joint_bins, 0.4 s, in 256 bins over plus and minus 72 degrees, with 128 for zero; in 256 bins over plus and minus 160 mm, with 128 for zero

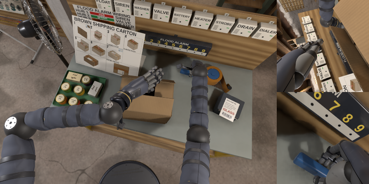R joints 48 25 -5 42 12 -54 14, 704 -489 45, 1 -1 -100, 89 -45 2, 30, tips 16 25 125, 21 68 126, 4 70 125, -13 71 122, -27 71 109. L joints 84 10 -81 106 27 -63 -5, 561 -140 350, 88 3 -47, -4 100 0, 29, tips 56 -104 74, 27 -143 97, 5 -153 102, -17 -145 98, -40 -123 85. Torso joints 798. Base. Camera 237 -114 992, 37 -4 -93, -12 -99 -1

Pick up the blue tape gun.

128 128 128 126 128 130 128 12 128 132 128 128 124 128 128 123 128 128 123 128 128 123 128 128 128 128 128 128 128 128 77 128 128 128 128 128 128 128 128 128 128 128 128 128 128 128 128 128 128 128
